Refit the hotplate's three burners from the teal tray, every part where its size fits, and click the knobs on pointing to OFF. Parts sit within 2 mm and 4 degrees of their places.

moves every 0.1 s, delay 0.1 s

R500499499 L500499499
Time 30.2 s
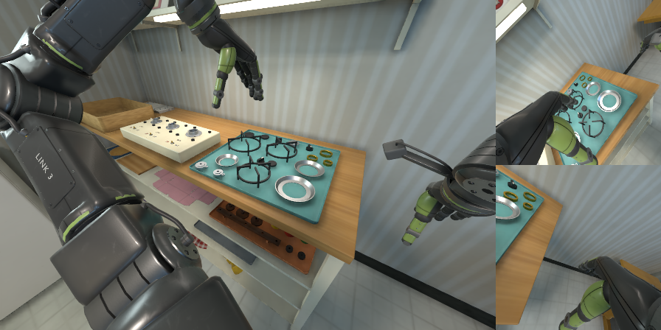C534 R589574305500600501579500562096t515488623i521606624m504606625r487607622l472604602e607540223 L497521349501600500421501439096t515512623i521394624m504394625r487393622l472396602e418516317 E552534

R500497499 L500496499
R500491499e500491501 L500490498e500492500
R500483499e500483500 L501483498e499484501
R500476499e500477501 L501476498e500478500
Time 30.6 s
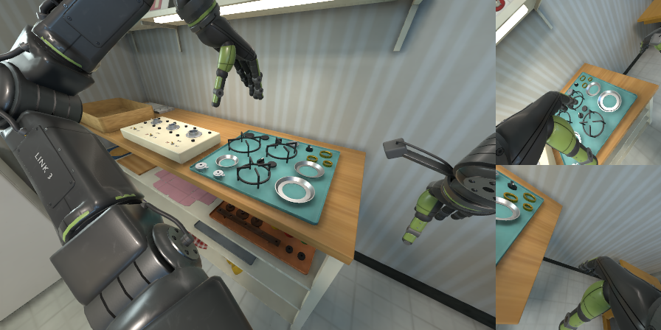C534 R589573305500600501579500562096t515488623i521606624m504606625r487607622l472604602e607541223 L497521349501600500421501439096t515512623i521394624m504394625r487393622l472396602e418517317 E552534

R500473498e499476501 L500473499e501476499
R500473499e499477501 L500474499e501477499
R500477499e499479501 L500477499e500479500
R500480499e500480501 L500479498e500481501
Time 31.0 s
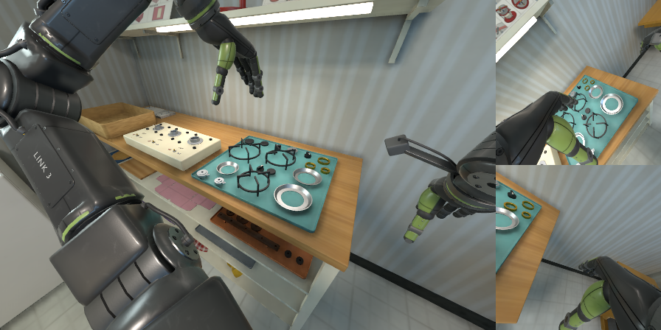C534 R589572305500600501579500562096t515488623i521606624m504606625r487607622l472604602e607539223 L497520349501600500421501439096t515512623i521394624m504394625r487393622l472396602e418515316 E552534

R501480498e500480500 L500479498e500481501
R501481498e500481500 L500480499e500482501
R500484499e500483500 L500484499e498484501
R500491499e500488501 L500491498e497490502
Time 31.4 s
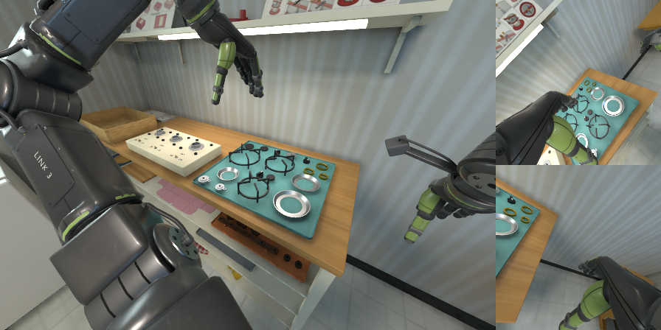C534 R589572305500600501579500562096t515488623i521606624m504606625r487607622l472604602e607541222 L497520349501600500421501439096t515512623i521394624m504394625r487393622l472396602e418516316 E552534

hold
hold
R499498498 L500498498
hold
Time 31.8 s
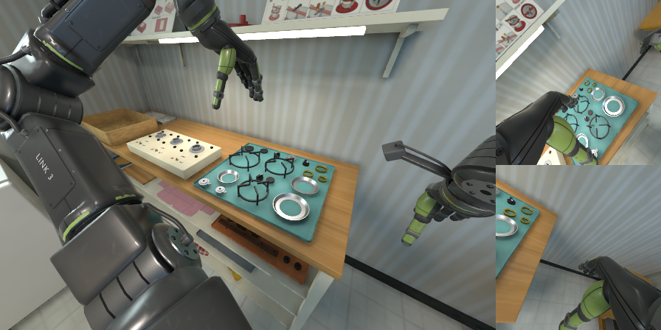C534 R589574305500600500579500562096t515488623i521606624m504606625r487607622l472604602e607541222 L497522349501600500421501439096t515512623i521394624m504394625r487393622l472396602e418517317 E552534

hold
hold
Ri501500500r500487501l500497502
Ri502500500m501500500r500460494l502476507
Rm502500500r502439468l506444494
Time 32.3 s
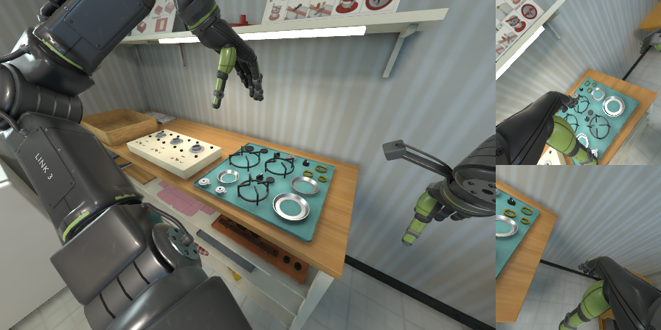C534 R589574305500600500579500562096t515488623i521606624m504606625r487604622l472604603e607540222 L497521349501600500421501439096t515512623i521394624m504394625r487393622l472396602e418516317 E552534

Ri502500500m502500500r503448451l507438465
Rr502474452l505460454
Rr501495473l502489463
Rr500500490l500501487
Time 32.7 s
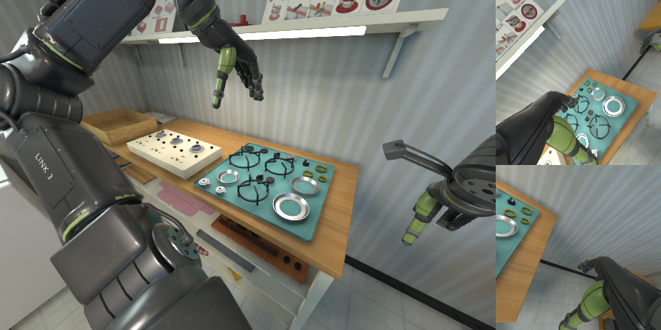C534 R589574305500600500579500562096t515488623i524605624m506606625r490540577l479537576e607540222 L497521349501600500421501439096t515512623i521394624m504394625r487393622l472396602e418516317 E552534

Rl501500497
Rr500500499l501500498 B500502501
B500508504
B499516508
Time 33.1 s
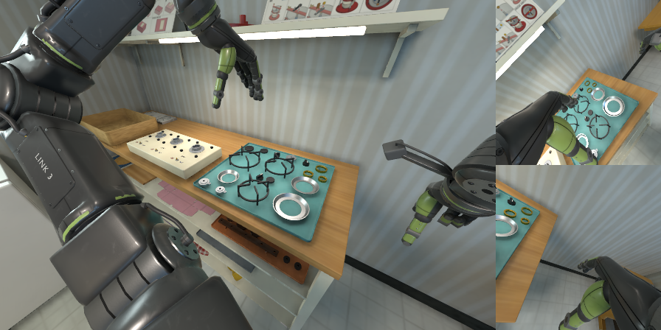C534 R589574305500600501579500562096t515488623i524605624m506606625r490540567l479538562e607540223 L497521349501600500421501439096t515512623i521394624m504394625r487393622l472396602e418516317 E552534

Rl500501499 B498524512
B498531516
B498537520
B497543522
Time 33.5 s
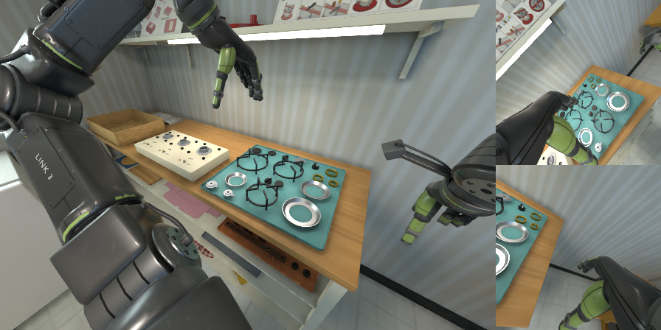C534 R589574305500600501579500562096t515488623i524605624m506606625r490540566l479539560e606540223 L497521349500600500421501439096t515512623i521394624m504394625r487393622l472396602e417517317 E552534

B497547524
B497550526
B496554529
B495557530
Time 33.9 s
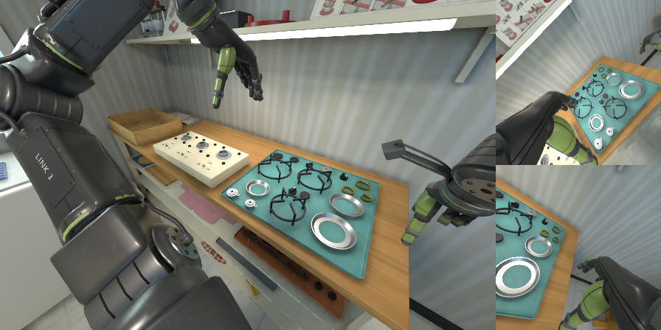C534 R589574305500600501579500562096t515488623i524605624m506606625r490540566l479539560e606540223 L497521349500600500421501439096t515512623i521394624m504394625r487393622l472396602e417517317 E552534

B495558530
B496558530
B496558530
B496556529
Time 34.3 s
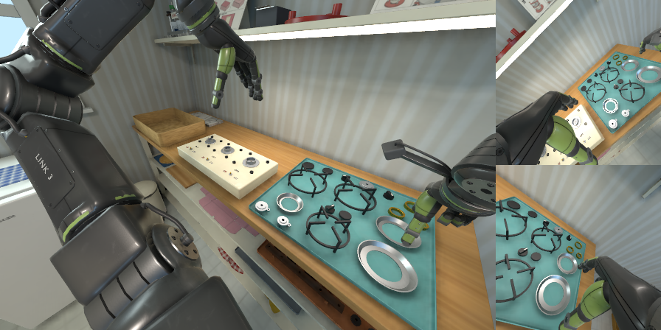C534 R589574305500600500579500562096t515488623i524605624m506606625r490540566l479539560e607540222 L497522349501600500421501439096t515512623i521394624m504394625r487393622l472396602e418517317 E552534

B496554528
B497549526
B497546524
B497540521
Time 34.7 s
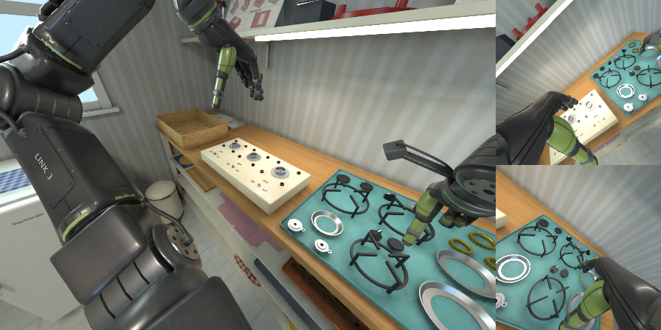C534 R589574304500600500579500562096t515488623i524605624m506606625r490540566l479539560e607540222 L497521348501600500421501439096t515512623i521394624m504394625r487393622l472396602e418516316 E552534

B498534518
B498528515
B499521511
R501499498 B499513507
